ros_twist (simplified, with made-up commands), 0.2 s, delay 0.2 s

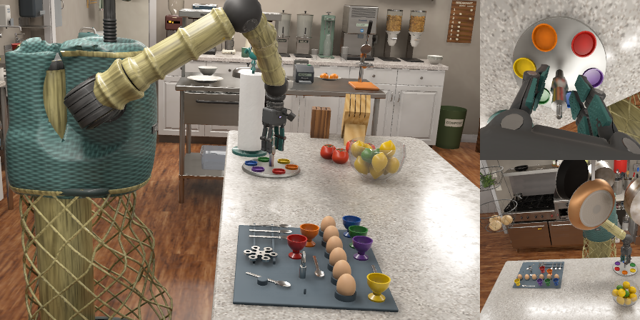R 577 274 95, -1 0 -100, -66 -75 0, 46. Base. Camera 751 -1897 665, -13 95 -28, 99 15 4

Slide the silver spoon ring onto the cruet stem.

twist: {linear: {x: 0.005, y: -0.004, z: 0.065}, angular: {x: 0.00, y: 0.00, z: 0.00}}
gripper: {position: 0.046}
cmd_vel: {linear: {x: 0.000, y: 0.000}, angular: {z: 0.00}}
